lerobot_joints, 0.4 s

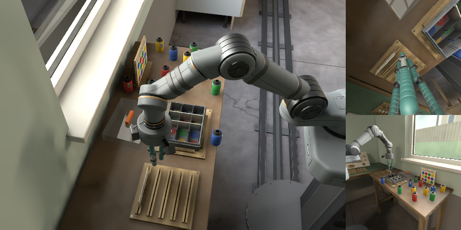R joints -12 -5 46 85 -15 57 6, 626 161 90, 0 0 -100, -7 -100 0, 21. Torso joints 740. Base. Camera 473 742 1046, 11 -63 -77, -98 -19 1
{"j1.pos": -12.3, "j2.pos": -5.0, "j3.pos": 46.2, "j4.pos": 84.6, "j5.pos": -15.4, "j6.pos": 57.3, "j7.pos": 6.2, "grip.pos": 17, "t1.pos": 740.1, "forward.pos": 0.0, "left.pos": 0.0, "turn_left.pos": 0.0}

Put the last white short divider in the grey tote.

{"j1.pos": -20.0, "j2.pos": -2.3, "j3.pos": 57.7, "j4.pos": 64.2, "j5.pos": -18.7, "j6.pos": 67.6, "j7.pos": 32.1, "grip.pos": 17, "t1.pos": 740.1, "forward.pos": 0.0, "left.pos": 0.0, "turn_left.pos": 0.0}
